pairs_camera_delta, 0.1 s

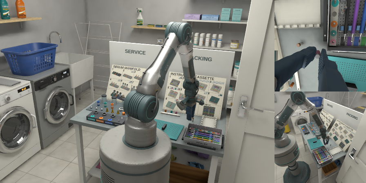R 343 174 1527, 8 87 49, -62 43 -66, 12. Base. Camera 786, 2 -93 -37

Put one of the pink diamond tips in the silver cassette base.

position x=+5 y=+16 z=-30 rotation rx=+1.2 ry=-10.1 rz=-5.3 grip=-2 | base forward=+0 left=+0 turn_left=+0.0
